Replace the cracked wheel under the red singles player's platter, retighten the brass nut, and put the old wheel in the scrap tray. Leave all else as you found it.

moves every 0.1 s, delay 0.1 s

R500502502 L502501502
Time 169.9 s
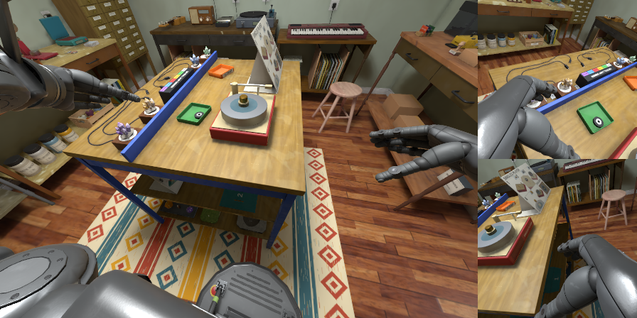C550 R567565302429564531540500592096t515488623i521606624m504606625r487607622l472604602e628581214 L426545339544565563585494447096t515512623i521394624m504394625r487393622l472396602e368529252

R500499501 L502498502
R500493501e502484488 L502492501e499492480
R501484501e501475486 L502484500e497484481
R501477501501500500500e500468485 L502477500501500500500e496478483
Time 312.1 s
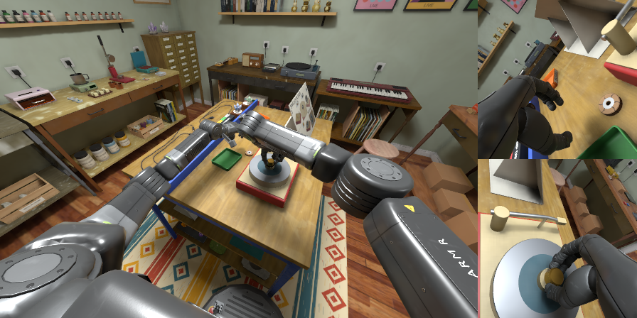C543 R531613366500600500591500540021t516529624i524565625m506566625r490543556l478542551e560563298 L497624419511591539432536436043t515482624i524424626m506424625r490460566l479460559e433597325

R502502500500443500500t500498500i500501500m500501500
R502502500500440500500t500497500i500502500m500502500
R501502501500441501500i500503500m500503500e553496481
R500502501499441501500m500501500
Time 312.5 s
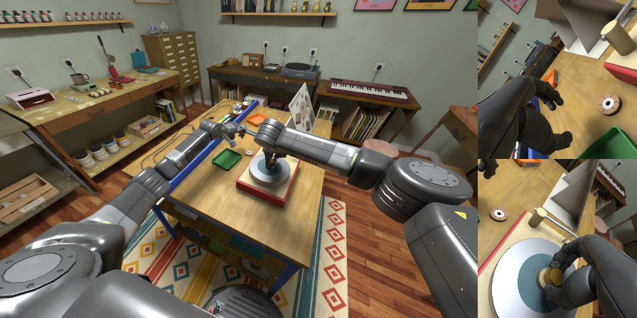C543 R531613366501600500544500590026t516526624i524568626m506568625r490542556l478542551e581562294 L497624419511591539432536436043t515482624i524424626m506424625r490460566l479460559e433598325

R501501502500446501500t500498500r500499502l500499501e534494484
R501502502500451501500t499499500r500498503l500499503
R502501503500455501500m501500500r500499506l500499503
R502502503500457501500
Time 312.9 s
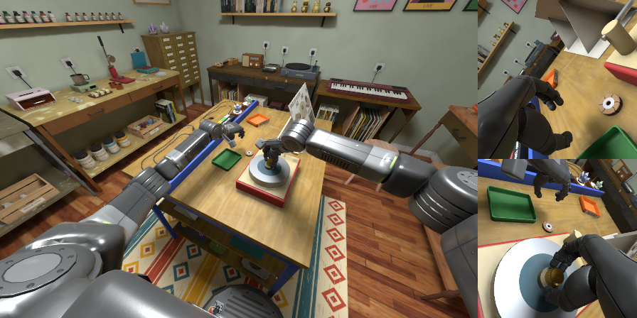C543 R531613366501600500471500596030t516524624i524569625m506569625r490540558l478541552e593562289 L496624420511591539432536436043t515482624i524424626m506424625r490460566l479460559e433598325

R502501504500458500500m500501500l500500502
R502502504500458500500r500500502
R502502504500455500500r500500502
R502502505500456500500t500501500i500498500m500499500r500500503l501498505
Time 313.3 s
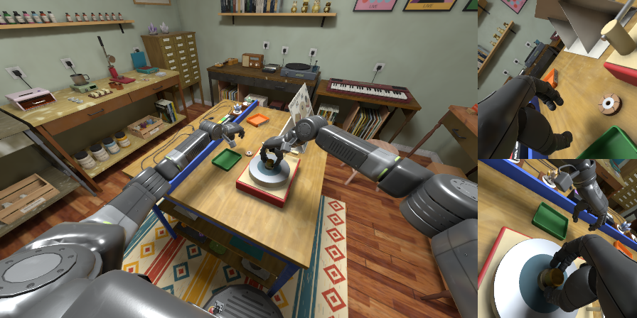C543 R531613366500600500423500564030t515524624i524569625m506570625r490540563l478541555e591567289 L496624420511591539432536436043t515482624i524424626m506424625r490460566l479460559e433598325

R501501505501468500500t500505500i500495500m501495500
R501501504501487500500i500495500l501499503
R503501503500512499500t500499500i500495500m500495500e525496491
R503502502500532500500t500503499i499499499m500500499
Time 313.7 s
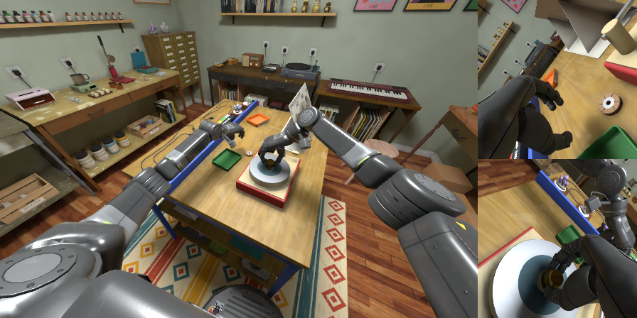C543 R531613366500600500403500526025t515526625i524565626m507566625r490540566l479539560e580569293 L496624419511591539432536436043t515482624i524424626m506424625r490460566l479460559e433598324

R503502501500543500500t500508498i499498499m500498499r500500499l500501498
R502502501500544501500t501514497i499495498m500495498r500500497e535482485
R501502502500542500500i499493498m499493498l501500497
R501502502500542500500i499492498m499492497r500500497l501500498e513481495
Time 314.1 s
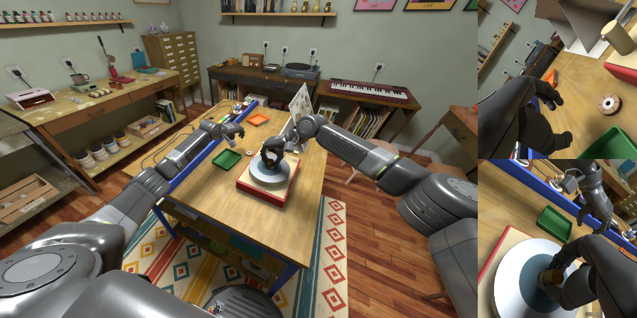C543 R531613366500600500428501569022t515529624i524565625m507566625r490540564l479540558e592566289 L496624419511591539432536436043t515482624i524424626m506424625r490460566l479460559e433598325

R501502502500543500500t502511497r500500497l501500498
R501502502500545501500r500500497l500500498
R501501501500548500500r500500497l500500498
R501502501500554500500
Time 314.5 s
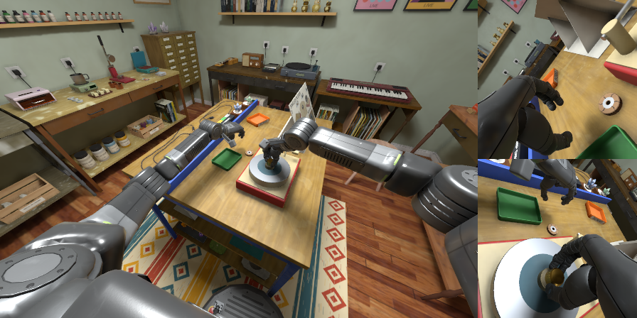C543 R531613366500600500478500598020t515529624i524564625m506566625r490540561l479540555e593561289 L496624419511591539432536436043t515482624i524424626m506424625r490460566l479460559e433597325

R500502502500560499500t501511497r500501497l500501498
R500502502500561500500e453495517
R500501502499561500500
R501501502499561500500t500510497m500493498l500500499
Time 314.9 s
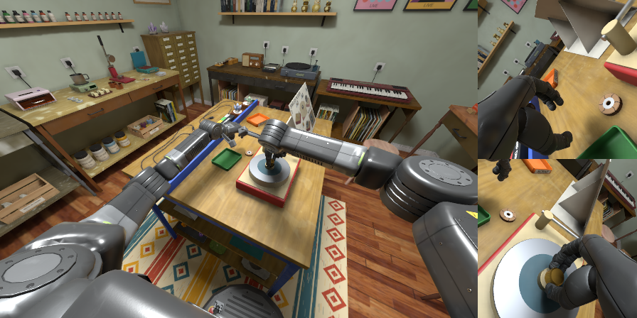C543 R531613366499600501553500585020t515530624i524564625m506566625r490541558l479540553e578560295 L496624419511591539432536436043t515482624i524424626m506424625r490460566l479460559e433597325

R500502501499546499500t500505499i499496499m500497499
R500501501499523499500t500501500i500501500m500501500l500500501
R500502500499491500500t500499500m500501500l500500501
R501502500499464500500t500499500i500502500m500501500e545491494
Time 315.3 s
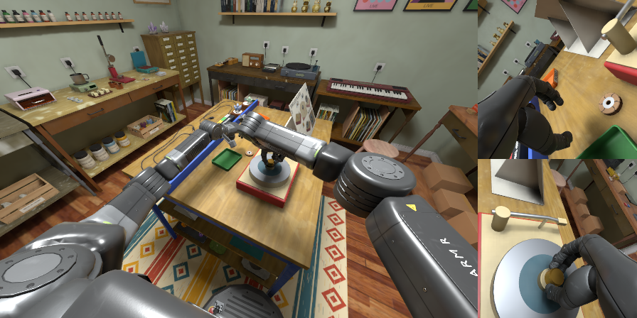C543 R531613366500600501592500539022t515529624i524565625m506567625r490541557l478540552e560562298 L497624419511591539432536436043t515482624i524424626m506424625r490460566l479460559e433598324

R502502500499446500500t500498500i500502500m500502500
R502502501499440500500t500497500
R501502501500440501500e557495481
R500502501500439501500i500501500r500500501
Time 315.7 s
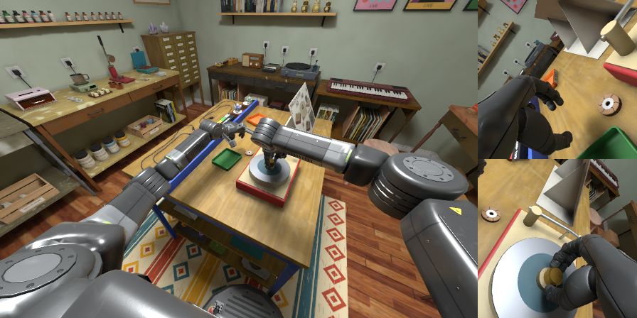C543 R531613366501600500552500585027t515527624i524568626m506569625r490541557l478540553e578560295 L497624419511591539432536436043t515482624i524424626m506424625r490460566l479460559e433597325

R501501501500443501500t500499500r500498503l500500502e540495482
R501502502500449501500i500501500r500499505
R502501503500455501500t500499500e518498491
R501501504500458501500r500501503l500500502
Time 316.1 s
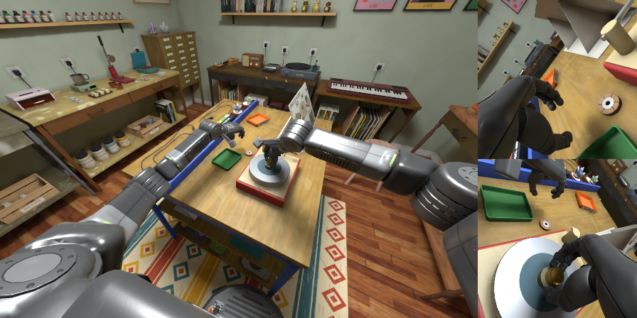C543 R531613366500600500477500597029t515525624i524569626m506570625r491539560l478540554e593560289 L496624419511591539432536436043t515482624i524424626m506424625r490460566l479460559e433598325

R502501504500458500500
R502502503500458500500r500500502
R502502503500456500500r500500502l501499503
R502501505500455500500r500500502
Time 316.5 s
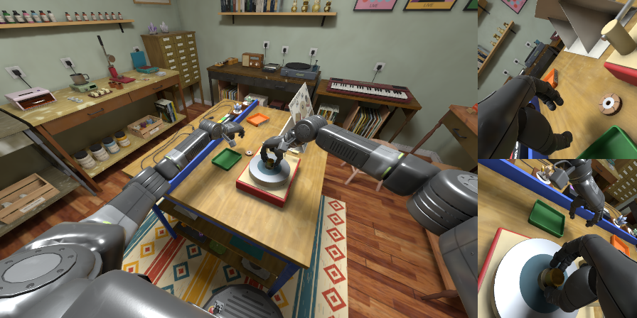C543 R531613366500600500428500569030t515524624i524569626m506570625r491540563l478540556e592565289 L496624419511591539432536436043t515482624i524424626m506424625r490460566l479460559e433597325

R502501505501461500500t500503500i500495500m500496500r499500502l501499503
R501501505501477500500t500504500i500494500m500495500
R503502504500499500500i500494500m500495500
R503501503500522500500t500501500i499499500m500500499e534494487
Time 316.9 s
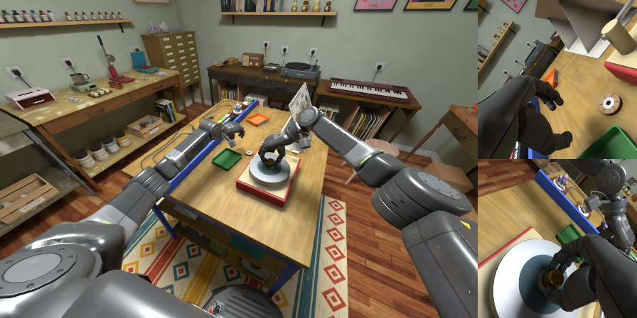C543 R531613366500600500403500526025t515526624i524566626m506566625r490540566l479539560e580567293 L496624419511591539432536436043t515482624i524424626m506424625r490460566l479460559e433597325

R503502502500538500500t500506499i499498499m500499499r500500499l500500499
R502502501500544500500t501510498i499496498m500496498r500500497l500500497
R501502501500543501500t501512497i499494498m500494498l501500497
R501502502500541500500i499493498r500500497e518482492
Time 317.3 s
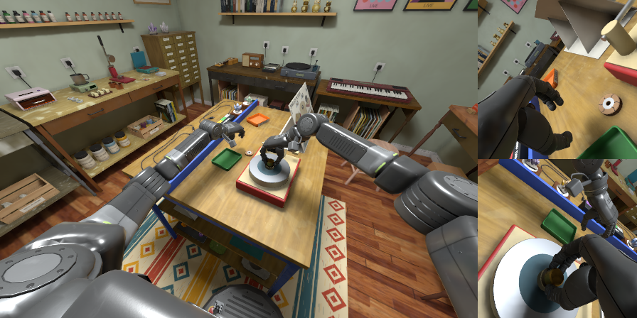C543 R531613366500600500422500563022t515529624i524565625m506566625r490540565l479539559e591565289 L496624419511591539432536436043t515482624i524424626m506424625r490460566l479460559e433597325

R500502502500542500500m500493498r500500497l501501497e509497495
R500502502500545500500e499512499
R501501502500549500500r500500497l500500498
R501502502500554500500r500501497l500500498
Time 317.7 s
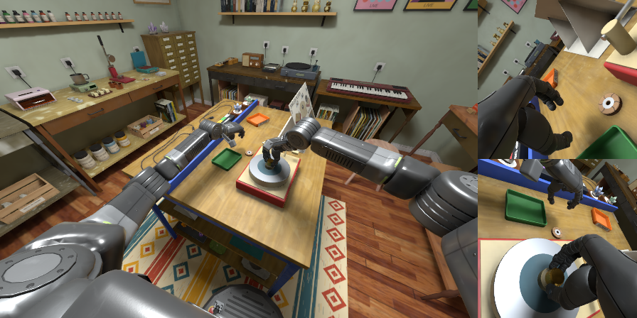C543 R531613366500600500470500595021t514530624i524564625m506566625r490540561l479540555e593565288 L496624419511591539432536436043t515482624i524424626m506424625r490460566l479460559e433597325

R501502502500559500500
R500502502499561499500t502509497r500501498l500501498e455495518
R500501502499561499500
R500501502499561499500e442492515
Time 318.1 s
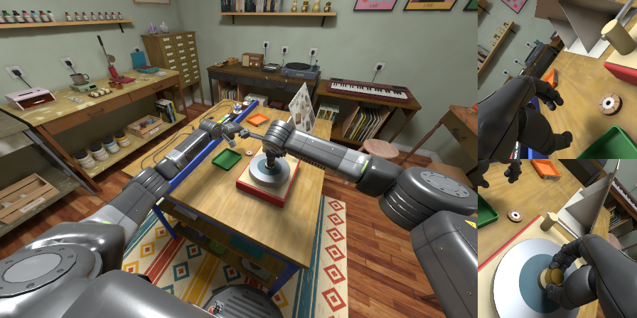C543 R531613366499600500544500590021t515529624i524564625m506566625r490541558l478540553e581566294 L496624419511591539432536436043t515482624i524424626m506424625r490460566l479460559e433598325

R500502501499555499500r500501499l500501499e444488511
R500501501499533499500
R500501500499513499500
Rr500501499
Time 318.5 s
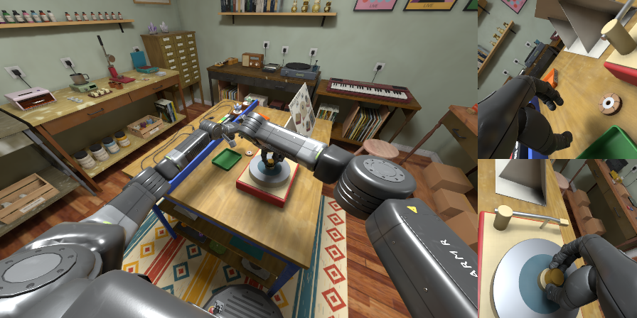C543 R531613366500600501591500541021t515529623i524564625m506565625r490541557l478541551e560563298 L497624419511591539432536436043t515482624i524424626m506424625r490460566l479460559e433598324

hold
Rt501509498i499494498m500495498
Rt500504499i499497499m500498499
R499501502499499501500t499500500i500501500m500501500r500499500
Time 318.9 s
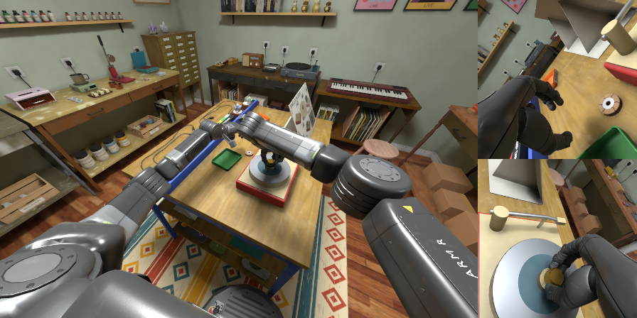C543 R531613366500600501592499539021t516529624i524564625m506565625r490542556l478542551e559563298 L497624419511591539432536436043t515482624i524424626m506424625r490460566l479460559e433598324

R500501502499483501500t500499500m500501500
R501501501499461500500t500498500i500501500m500501500e549494493
R502502501500445500500t500497500i500502500m500501500
R502502500500440500500e563492484
